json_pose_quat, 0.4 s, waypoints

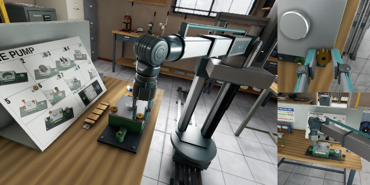R 703 -451 94, 0 0 -100, -23 97 0, 25. Base. Camera 1087 -390 411, -85 -17 -51, -26 96 12
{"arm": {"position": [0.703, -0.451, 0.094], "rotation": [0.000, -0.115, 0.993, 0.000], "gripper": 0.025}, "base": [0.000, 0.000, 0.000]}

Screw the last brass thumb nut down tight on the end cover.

{"arm": {"rotation": [0.000, -0.032, 0.999, 0.000], "gripper": 0.000}}
